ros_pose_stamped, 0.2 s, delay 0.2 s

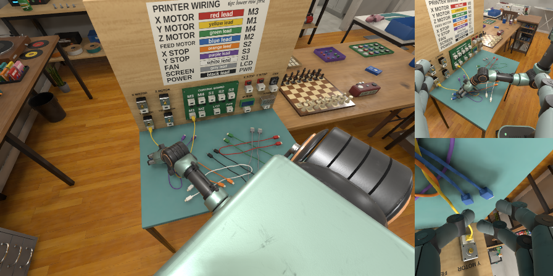R 584 -190 60, 68 7 -73, 11 98 19, 14, tips 0 -20 145, 12 23 147, -12 -2 139. L 432 128 555, 0 -96 -29, -100 0 0, 126, tips 0 75 145, 12 -74 147, -12 -74 147. Base. Camera 109 -51 746, 45 -42 -78, -68 -73 0
right_pose: {position: {x: 0.5845, y: -0.1901, z: 0.0601}, orientation: {x: 0.084, y: 0.926, z: 0.070, w: 0.360}}
right_gripper: {position: 0.0135}
right_thumb: {thumb_x: 0.0000, thumb_y: -0.0203, thumb_z: 0.1451}
right_index: {index_x: 0.0115, index_y: 0.0227, index_z: 0.1468}
right_middle: {middle_x: -0.0115, middle_y: -0.0022, middle_z: 0.1388}
left_pose: {position: {x: 0.4316, y: 0.1283, z: 0.5548}, orientation: {x: 0.568, y: -0.567, z: 0.420, w: 0.422}}
left_gripper: {position: 0.1261}
left_thumb: {thumb_x: 0.0000, thumb_y: 0.0751, thumb_z: 0.1455}
left_index: {index_x: 0.0115, index_y: -0.0741, index_z: 0.1465}
left_middle: {middle_x: -0.0115, middle_y: -0.0741, middle_z: 0.1465}
base: {forward: 0.0000, left: 0.0000, turn_left: 0.000}

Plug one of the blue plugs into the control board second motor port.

right_pose: {position: {x: 0.5905, y: -0.1886, z: 0.0274}, orientation: {x: 0.100, y: 0.925, z: 0.063, w: 0.361}}
right_gripper: {position: 0.0134}
right_thumb: {thumb_x: 0.0000, thumb_y: -0.0195, thumb_z: 0.1443}
right_index: {index_x: 0.0115, index_y: 0.0224, index_z: 0.1475}
right_middle: {middle_x: -0.0115, middle_y: -0.0021, middle_z: 0.1384}
left_pose: {position: {x: 0.4314, y: 0.1291, z: 0.5549}, orientation: {x: 0.569, y: -0.567, z: 0.420, w: 0.422}}
